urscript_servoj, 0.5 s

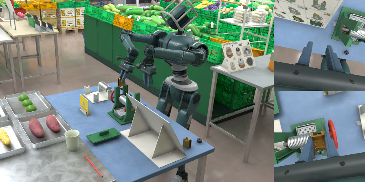R joints 103 8 -103 80 -100 76 77, 561 14 1096, 42 -2 -91, -5 -100 0, 25. L joints 106 41 -94 70 -81 100 27, 554 293 1164, 0 1 -100, -5 -100 -1, 31. Torso joints 479. Base. Camera 1632 1635 1861, -55 -74 -40, -81 59 3
servoj([1.8050, 0.1396, -1.7930, 1.4021, -1.7403, 1.3179, 1.3510]) # right
rq_move(198) # right
servoj([1.8418, 0.7217, -1.6441, 1.2270, -1.4199, 1.7435, 0.4632]) # left
rq_move(182) # left
set_torso([0.479])
set_base([0.000, 0.000, 0.0000])

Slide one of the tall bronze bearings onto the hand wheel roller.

servoj([1.7946, 0.1423, -1.8004, 1.4089, -1.7541, 1.3067, 1.3615]) # right
rq_move(254) # right
servoj([1.8424, 0.7226, -1.6439, 1.2283, -1.4197, 1.7438, 0.4637]) # left
set_base([0.000, 0.000, 0.0002])
